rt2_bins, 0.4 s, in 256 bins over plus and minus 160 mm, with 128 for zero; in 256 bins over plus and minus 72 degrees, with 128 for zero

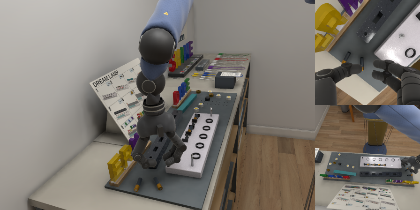R 635 266 932, -1 -1 -100, -78 -62 1, 23, tips 0 -24 158, 15 22 160, -15 22 160. Base. Camera 372 836 1392, 38 -84 -39, -92 -37 -9

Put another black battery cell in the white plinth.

0 129 144 111 128 129 132 215 128 128 128 128 128 128 128 128 128 128 128 128
